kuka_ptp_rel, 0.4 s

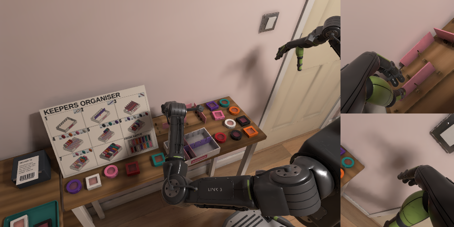R joints 72 65 -33 114 -107 102 -144, 450 -333 1077, 0 0 -100, 100 0 0, 96, tips 15 -12 123, 21 106 124, 4 106 125, -13 107 122, -28 104 102. L joints 52 39 -44 91 49 -61 14, 612 194 867, 17 -6 -98, -91 38 -17, 8, tips 15 -35 124, 24 -59 125, 6 -58 125, -10 -40 66, -22 -39 59. Torso joints 353. Base. Camera -24 613 1621, 61 -39 -69, -54 -84 -1

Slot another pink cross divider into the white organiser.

R: PTP_REL {A1 0.01, A2 0.03, A3 0.03, A4 0.07, A5 0.04, A6 0.03, A7 0.05}
L: PTP_REL {A1 1.47, A2 -4.71, A3 -0.26, A4 -3.75, A5 -9.82, A6 -2.50, A7 10.38}
